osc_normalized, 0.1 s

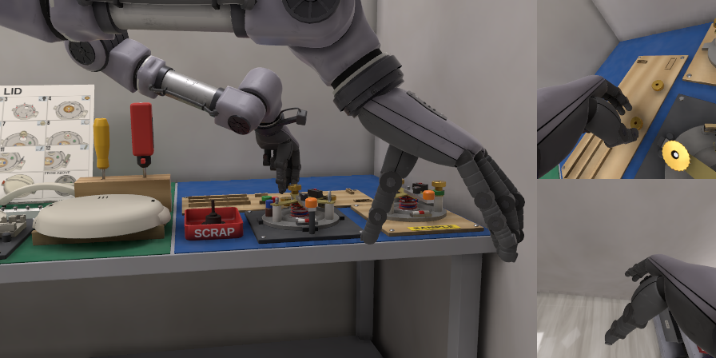R 622 -8 113, 0 0 -100, 100 0 0, 96, tips 15 -12 123, 26 105 124, 5 106 125, -16 106 122, -40 102 103. L 315 580 43, 0 0 -100, -6 -100 0, 34, tips 15 -22 124, 23 -71 125, 5 -71 125, -11 -40 66, -27 -38 59. Base. Camera 627 -523 253, -30 94 -17, 95 30 -1

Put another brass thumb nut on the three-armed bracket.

[0.000, 0.000, 0.000, 0.000, 0.000, 0.000, -1.00, 0.000, 0.000, 0.000, 0.000, 0.000, 0.000, 0.000, 0.000, 0.000, 0.000, 0.000, 0.000, 0.000, 0.000, 0.000, -0.001, 0.007, -0.002, 0.000, 0.000, 0.000, 0.30, 0.000, 0.000, 0.000, 0.000, 0.000, 0.000, 0.000, 0.000, 0.000, 0.000, 0.000, 0.000, 0.000, 0.000, 0.000, 0.000, 0.000, 0.000]
